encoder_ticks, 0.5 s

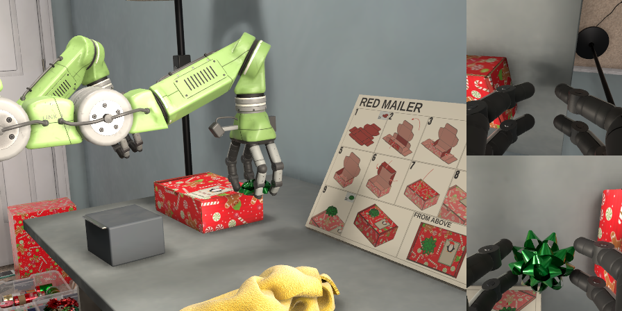R joints 2 21 57 34 58 -145 -36, 612 -213 868, 1 0 -100, -3 100 0, 60, tips 19 -39 147, 18 37 147, -18 34 146, -18 -36 147. L joints 9 -18 71 78 74 -148 -32, 514 216 896, 31 -16 -94, 2 99 -16, 19, tips 18 18 147, 18 -18 147, -18 -17 147, -18 18 147. Torso joints 611. Base. Camera -18 -1266 1169, 48 86 -19, 87 -49 -5
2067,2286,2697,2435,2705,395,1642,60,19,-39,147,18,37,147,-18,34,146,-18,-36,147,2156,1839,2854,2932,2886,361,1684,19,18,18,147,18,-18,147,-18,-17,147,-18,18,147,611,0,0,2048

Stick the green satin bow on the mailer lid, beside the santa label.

1919,2323,2705,2378,2694,413,1776,45,19,-36,147,18,33,146,-18,31,147,-18,-32,146,2156,1838,2859,2929,2890,358,1688,19,18,18,147,18,-18,147,-18,-18,147,-18,18,147,609,0,0,2048
